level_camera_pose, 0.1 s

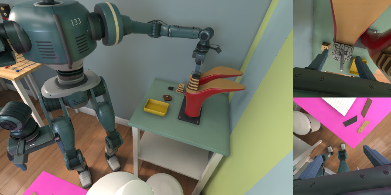R -335 531 299, 0 100 0, -84 0 -54, 110. L 314 484 848, 0 100 1, -35 1 -94, 73. Base. Camera 731, 2 64 77, 100 -3 0
R416633325500600500416500446110 L579621462500600501465501406073 B500500500

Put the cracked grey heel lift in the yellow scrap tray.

L579625462500600501465501406073
